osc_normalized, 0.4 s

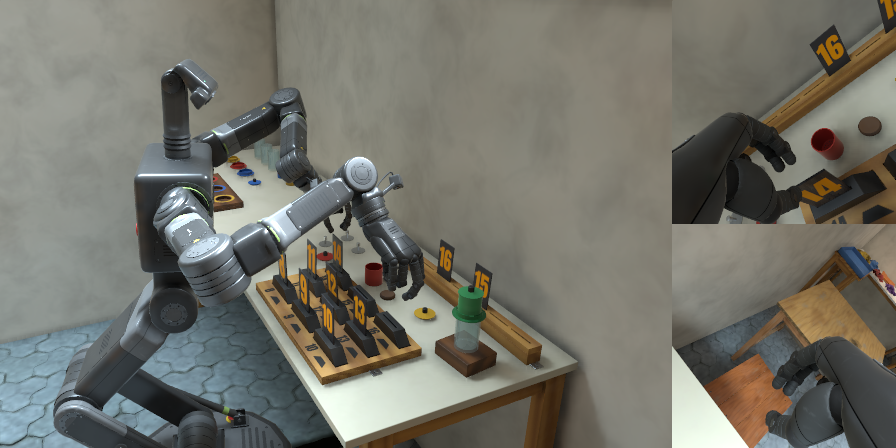R 432 -499 291, 0 0 -100, 58 -82 0, 23, tips 15 28 124, 23 65 125, 7 66 126, -10 40 66, -22 39 59. L 413 50 183, 7 1 -100, -97 -25 -7, 22, tips 15 -29 124, 24 -65 126, 7 -65 125, -10 -40 66, -21 -39 60. Base. Camera 137 -1450 850, 16 90 -40, 98 -18 -1

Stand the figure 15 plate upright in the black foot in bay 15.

[0.005, 0.011, 0.004, -0.001, 0.000, 0.000, 0.53, 0.000, 0.000, 0.000, 0.000, 0.000, 0.000, 0.000, 0.000, 0.000, 0.000, 0.000, 0.000, 0.000, 0.000, 0.000, 0.005, 0.010, -0.001, -0.005, 0.000, 0.000, 0.55, 0.000, 0.000, 0.000, 0.000, 0.000, 0.000, 0.000, 0.000, 0.000, 0.000, 0.000, 0.000, 0.000, 0.000, 0.000, 0.071, -0.265, -0.151]
